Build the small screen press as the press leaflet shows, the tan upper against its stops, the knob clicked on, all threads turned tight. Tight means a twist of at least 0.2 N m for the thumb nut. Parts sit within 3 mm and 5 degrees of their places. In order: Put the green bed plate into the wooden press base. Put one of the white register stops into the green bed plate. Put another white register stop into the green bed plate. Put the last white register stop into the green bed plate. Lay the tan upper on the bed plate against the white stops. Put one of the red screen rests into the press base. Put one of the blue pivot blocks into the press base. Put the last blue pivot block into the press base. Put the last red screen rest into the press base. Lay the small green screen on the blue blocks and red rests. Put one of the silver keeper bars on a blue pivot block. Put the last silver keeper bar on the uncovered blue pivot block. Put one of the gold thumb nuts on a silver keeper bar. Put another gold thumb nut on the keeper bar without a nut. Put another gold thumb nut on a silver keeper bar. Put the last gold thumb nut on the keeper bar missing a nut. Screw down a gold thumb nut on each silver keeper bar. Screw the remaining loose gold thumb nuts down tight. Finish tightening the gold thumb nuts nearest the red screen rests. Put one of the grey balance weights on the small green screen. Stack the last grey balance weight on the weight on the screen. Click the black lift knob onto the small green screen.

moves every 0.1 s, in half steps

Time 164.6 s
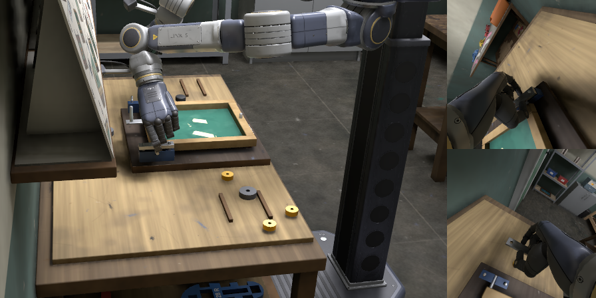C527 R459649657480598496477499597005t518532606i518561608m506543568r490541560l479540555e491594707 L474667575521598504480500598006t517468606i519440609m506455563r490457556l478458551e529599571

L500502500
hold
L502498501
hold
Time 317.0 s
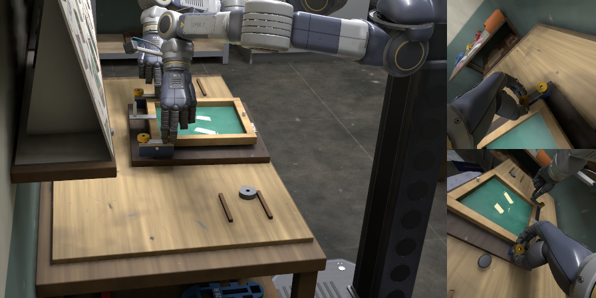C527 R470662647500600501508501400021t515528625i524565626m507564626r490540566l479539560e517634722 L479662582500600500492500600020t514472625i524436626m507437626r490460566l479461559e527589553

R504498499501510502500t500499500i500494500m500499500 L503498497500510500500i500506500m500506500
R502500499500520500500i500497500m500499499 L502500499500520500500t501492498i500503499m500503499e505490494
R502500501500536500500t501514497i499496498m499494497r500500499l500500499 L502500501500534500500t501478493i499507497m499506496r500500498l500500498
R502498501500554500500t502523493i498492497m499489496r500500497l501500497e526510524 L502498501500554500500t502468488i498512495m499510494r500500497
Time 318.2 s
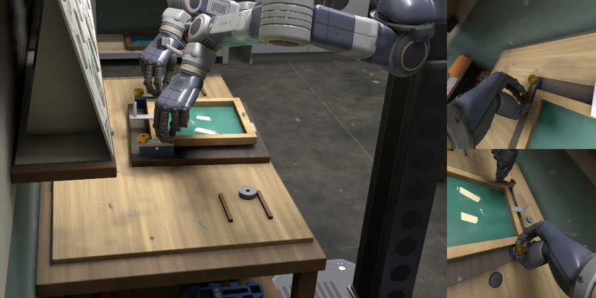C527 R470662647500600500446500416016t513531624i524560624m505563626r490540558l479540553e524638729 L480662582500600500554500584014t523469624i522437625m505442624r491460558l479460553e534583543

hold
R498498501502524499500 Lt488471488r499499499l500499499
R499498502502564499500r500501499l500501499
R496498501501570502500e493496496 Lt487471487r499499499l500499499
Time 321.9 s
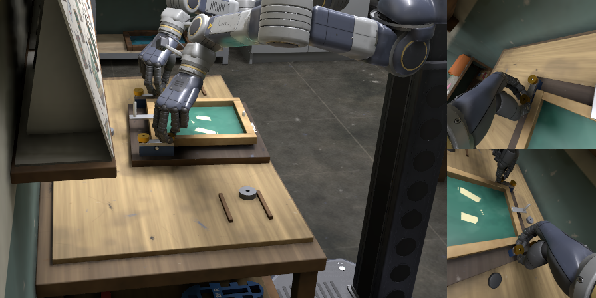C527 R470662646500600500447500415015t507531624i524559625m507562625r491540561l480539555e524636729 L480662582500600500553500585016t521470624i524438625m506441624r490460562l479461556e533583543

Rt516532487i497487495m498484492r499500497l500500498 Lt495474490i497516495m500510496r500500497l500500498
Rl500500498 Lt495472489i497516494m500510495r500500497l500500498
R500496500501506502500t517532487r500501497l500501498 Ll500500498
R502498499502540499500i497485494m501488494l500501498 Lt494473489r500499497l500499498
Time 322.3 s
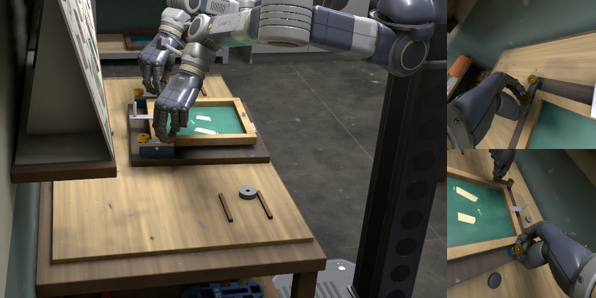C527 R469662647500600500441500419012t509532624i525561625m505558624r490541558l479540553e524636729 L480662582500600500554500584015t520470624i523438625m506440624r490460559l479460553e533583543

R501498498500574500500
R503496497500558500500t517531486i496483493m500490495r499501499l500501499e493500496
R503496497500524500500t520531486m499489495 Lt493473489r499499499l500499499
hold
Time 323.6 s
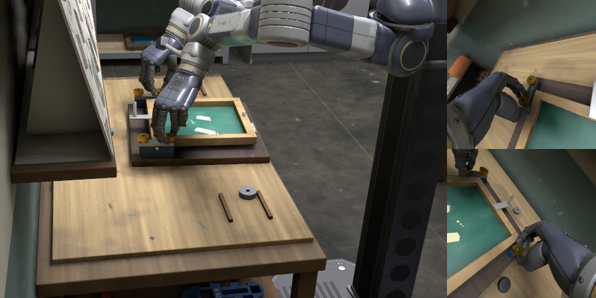C527 R469662647500600500418500442023t509527623i525568625m506562623r490541558l478541552e523636729 L479662582500600500554500584029t519476624i523432626m506433625r490459557l478459552e533583543

Rt507484501l501499505 Lt497509500i500490500
Rt504493501m500508501r500499505 Lr500500503l500501502
Rt501500500l500500502 Lt498502500r500500502l500500502
Rt500503500r500501503l500500502 Lt499500500r500500502
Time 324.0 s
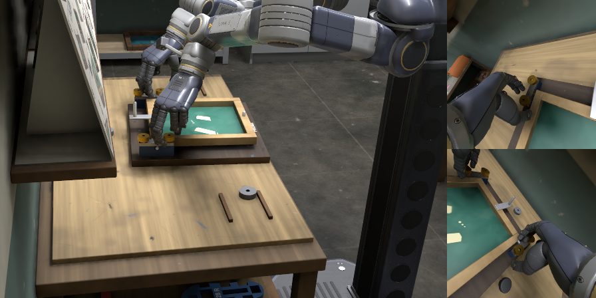C527 R469662647500600500418500442050t515513624i524578625m507579625r490540564l479539557e523636729 L479662582500600500554500584048t516485624i523422626m506422625r490460563l478461556e533583543

Rr500500502
Rr500500502l500500502 Lr500500502l500500502
R502496499 L502496499
R499480498 L502482499
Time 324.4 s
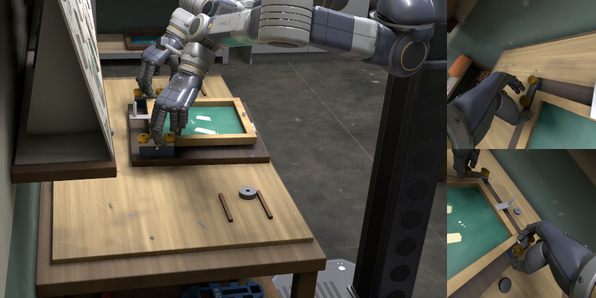C527 R469661647500600500418500442048t515515624i524578625m507578625r490540566l478539559e523636729 L479662582500600500554500584048t516485624i523422626m506422625r490460565l478461559e533583543

R496460495 L505466496e510478497
R477456469500496500500 L528476481e520478482
R451464439500494500500 L553498460e534484459
R429478414500492500500 L572516440e547496439
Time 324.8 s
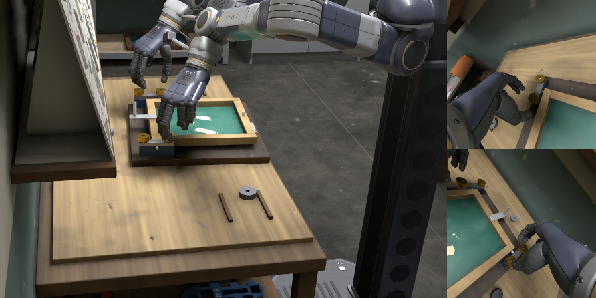C527 R463653640500600500420500440048t515515624i524578625m506578625r490540566l478539559e515629722 L485658578500600500554500584048t516485624i523422626m506422625r490460566l478461560e538579538

R417494401501492502500 L585526427e558520419
R421524406501492502500 L593530425502502499500e568544412
R433556421499494502500 L593530427e581548412
R450570442499496502500 L589528435e585544425
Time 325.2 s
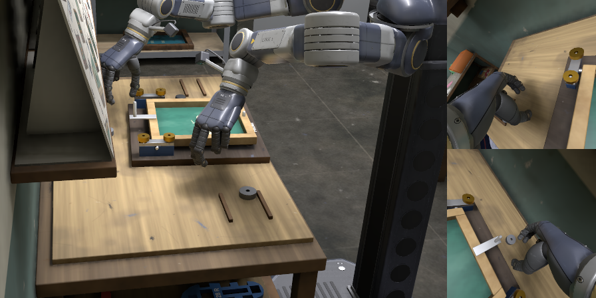C527 R446658620501600500423501436048t515515624i524578625m506579625r490540566l478539559e504626703 L504664562500600501555500584048t516485624i523422626m506422625r490460566l478461560e554585520

R464564461499496502500 L581526441e586542438
R476548476 L567522449498500499500e579540450
R487532485 L553516460
R494516493 L536510475
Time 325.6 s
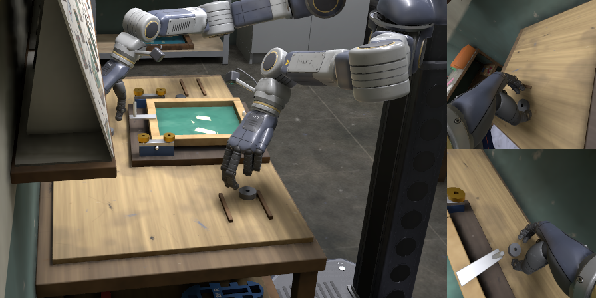C527 R440669613501600500425501434048t515515624i524578625m506579625r490540566l478539559e503629695 L519669550500600500555500584048t516485624i523422626m506422625r490460566l478461560e571593509

L523506485
L512504492
hold
hold
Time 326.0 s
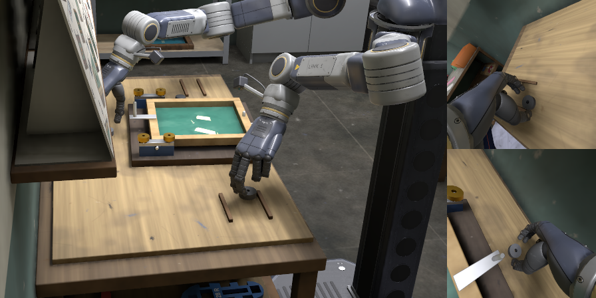C527 R440670613500600500424500434048t515515624i524578625m506579625r490540566l478539559e503629694 L522670548500600500555500584048t516485624i523422626m506422625r490460566l478461560e576593508

hold
R502498501500498500500
hold
L501498504
hold
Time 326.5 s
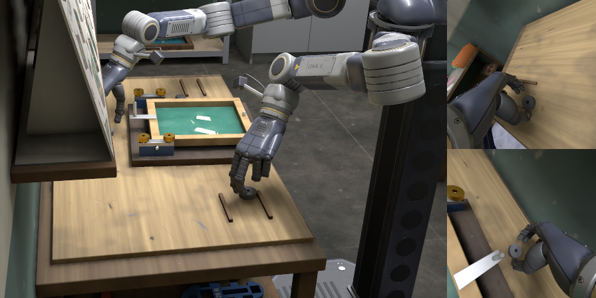C527 R440670613500600500425500434048t515515624i524578625m506579625r490540566l478539559e503629694 L522670548500600500555500584048t516485624i523422626m506422625r490460566l478461560e575593508

hold
hold
R501510502 L503510503500502500500
R501522502 L503520503
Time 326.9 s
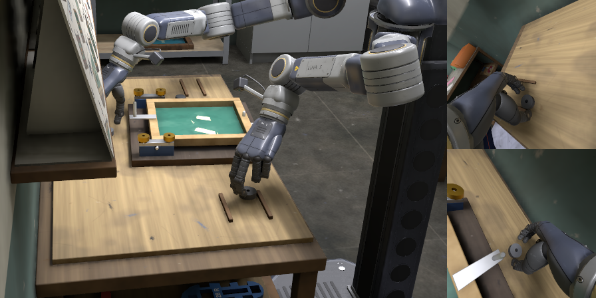C527 R440672613500600500425500434048t515515624i524578625m506579625r490540566l478539559e503630694 L522672548500600500556500583048t516485624i523422626m506422625r490460566l478461560e575593508

R502524501 L503522503
R501518502 L501516502
R501508502 L501508502
L502502501
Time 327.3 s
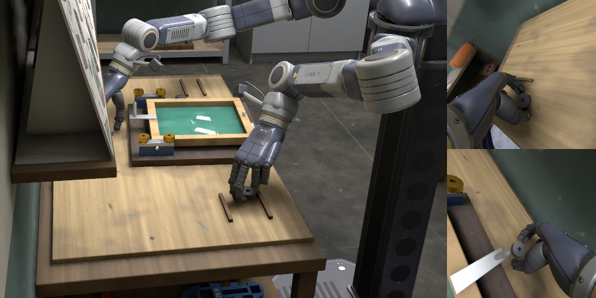C527 R439675613500600500425500434048t515515624i524578625m506578625r490540566l478539559e504632694 L522675549500600500556500583048t516485624i523422626m506422625r490460566l478461560e574596508

hold
Li501500500
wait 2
Rt500505500i500495500m500495500 Lt499495501i500505500m500504501
hold
Ri500495500 Lt500495500i500506500m500505500
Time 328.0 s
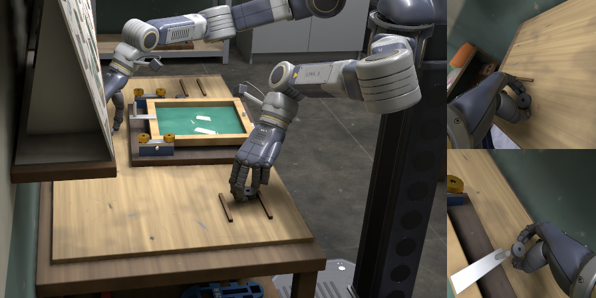C527 R439675613500600500425500434040t515519624i524575625m506575625r490540566l478539559e504632694 L522675549500600500556500583041t515482625i524426626m506425626r490460566l478461560e574596508

Rt500504500i500495500m500495500 Lt500494500i500506500m500506500
Ri500495500m500495500 Lt500494500i500506500m500506500
Rt500504500i500494500m500495500 Lt500495500i500506500m500505500
Rt500504500i500494500m500495500 Lt500493500i500501500m500506500
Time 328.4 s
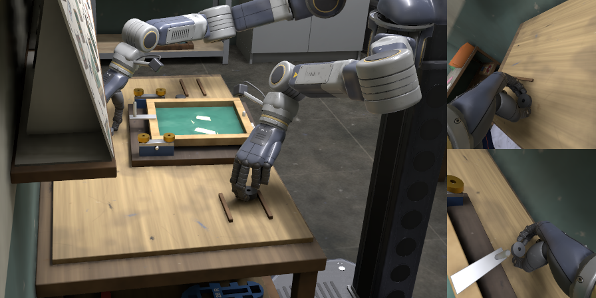C527 R439675613500600500425500434033t515522624i524571626m506569625r490540566l478539559e504632694 L522675549500600500556500583031t515478625i524432626m506432626r490460566l478461560e574596508

Rt500499500i500493500m500495500 Lt500492499m500506499
Ri499493499m501500500 Lt500495499i499503499m500501499
Ri499492499m500501500 Lt500491498i499506499m500502499r500500499l501500499
Ri499495499 Lt501487497i499507499m500505498r500500497l501500497
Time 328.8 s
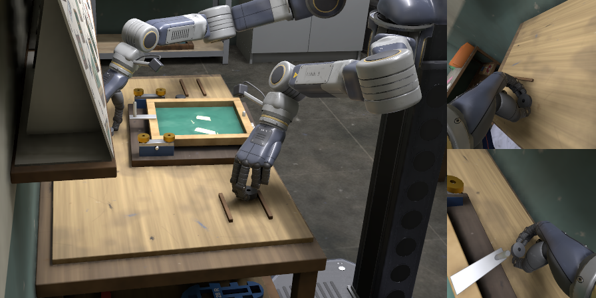C527 R439675613500600500425500434032t515520624i524567626m507568625r490540566l478539559e504632694 L522675549500600500556500583029t515477625i524433626m506433625r490460565l479461559e574596508

Rt500505499m499497499r500500499l501500500 Lt501485497i499507499m500506498
Rt501510498i499495498m500494498r500500497l501500498 Lt501485496m500506498r500500497l501500497
Rt501513498i499493498m500493498 Li499507498r500500497l501500498
R502492501i499492498r500500497l501500497 L498490501l500500498
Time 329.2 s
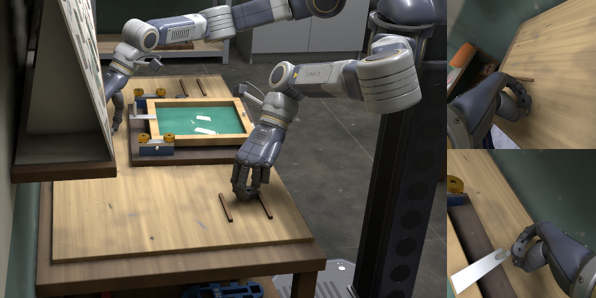C527 R439675613500600500425500434029t515523624i524566626m506566625r490540564l479539557e504632694 L522675549500600500556500583027t515476625i524433626m506433625r490460561l479461555e574596508

R502472501r500500497 L494470502500504500500r500500497l500500498e506478500
R502446501500502500500r500500497l501500498 L475456507500516500500e507464502
R507422502500506500500r500500497l500500498e486458502 L444450514500534500500r500499497l500499498e506482500
R516406499500512500500e486450502 L414448519500550500500e504502499
